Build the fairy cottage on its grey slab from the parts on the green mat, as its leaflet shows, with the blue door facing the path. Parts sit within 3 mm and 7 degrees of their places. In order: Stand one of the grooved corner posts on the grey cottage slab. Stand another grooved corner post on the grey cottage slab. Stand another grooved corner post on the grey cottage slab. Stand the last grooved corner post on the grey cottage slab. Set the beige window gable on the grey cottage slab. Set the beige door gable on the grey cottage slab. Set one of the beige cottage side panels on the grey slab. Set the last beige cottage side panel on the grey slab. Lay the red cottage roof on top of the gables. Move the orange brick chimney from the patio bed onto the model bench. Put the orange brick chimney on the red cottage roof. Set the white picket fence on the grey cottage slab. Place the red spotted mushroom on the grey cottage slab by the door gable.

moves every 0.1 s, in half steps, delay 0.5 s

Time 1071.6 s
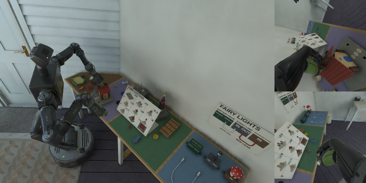C545 R452744440535579550563520425006t515537624i524557626m506557625r490540566l479539560e386716369 L426779552540589524447500585009t515466624i523443625m506442625r490457556l478459551e347717620

L495508503498500500500
L497508504
L497508506498502498500
L497508504498502498500
L495508503
L496508501
L496508501
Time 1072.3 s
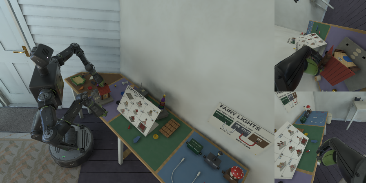C545 R452744440535579550563520425006t515537624i524557626m506557625r490540566l479539560e386716369 L425780552539589524447501585009t515466624i523443625m506442625r490457556l478459551e346717620

L498508502
L498508502
L498508502
L498508502
L496508501
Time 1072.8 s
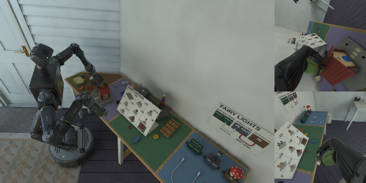C545 R452744440535579550563520425006t515537624i524557626m506557625r490540566l479539560e386716369 L425782553540589523447502585009t515466624i523443625m506442625r490457556l478459551e346719621

L496508501
L498508502
L498508502
L498508502
L498508502
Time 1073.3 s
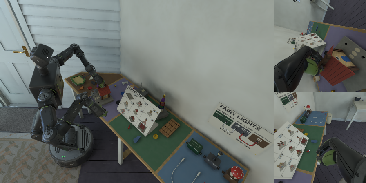C545 R452744440535579550563520425006t515537624i524557626m506557625r490540566l479539560e386716369 L426784553540589523447502585009t515466624i523443625m506442625r490457556l478459551e346720620

L496508501
L496508501
L498510502
Lt502480493
L496500501
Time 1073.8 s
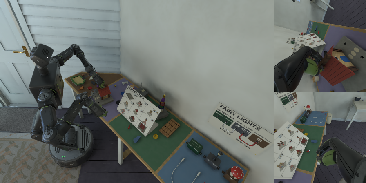C545 R452744440535579550563520425006t515537624i524557626m506557625r490540566l479539560e386716369 L426785553540589523448502585009t515466624i523443625m506442625r490457556l478459551e346721620

hold
hold
hold
R496500501
hold
